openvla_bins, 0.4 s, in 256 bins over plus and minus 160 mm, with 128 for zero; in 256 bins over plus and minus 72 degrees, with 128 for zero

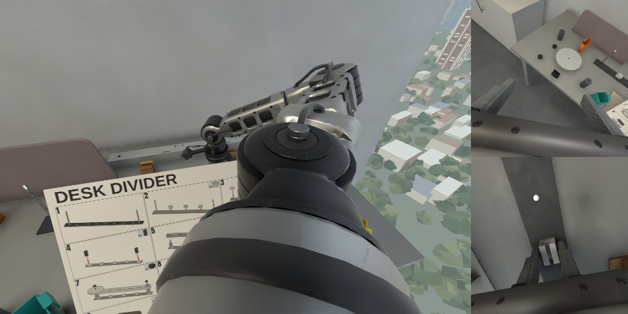R -54 92 656, 0 79 62, -26 -60 76, 28. L -482 231 -92, -51 23 83, 71 -44 56, 110. Base. Head -75 38. Camera 1252, 0 -79 -62

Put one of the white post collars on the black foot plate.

128 126 126 128 128 128 89 128 128 128 128 128 128 255 128 128 128 128 128
